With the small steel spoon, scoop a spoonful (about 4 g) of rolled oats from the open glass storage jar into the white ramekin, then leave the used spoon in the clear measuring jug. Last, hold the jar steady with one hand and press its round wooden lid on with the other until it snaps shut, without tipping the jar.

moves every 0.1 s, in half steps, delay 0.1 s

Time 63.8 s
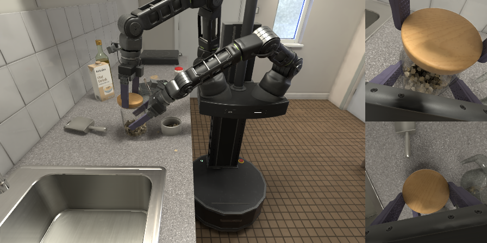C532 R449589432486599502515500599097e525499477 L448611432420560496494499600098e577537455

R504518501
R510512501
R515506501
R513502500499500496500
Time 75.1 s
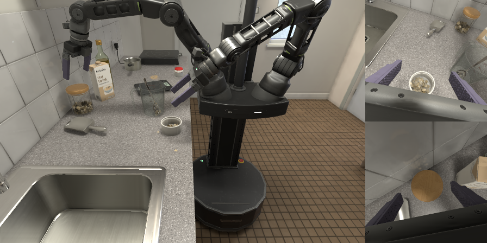C532 R380576475464592512532500595110e489512475 L490585432425566496494499600110e616507459

hold
hold
hold
hold
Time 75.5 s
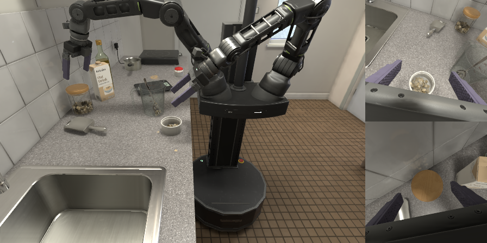C532 R380576475464592512532500595110e489512475 L490585432425566496494499600110e616507459

done
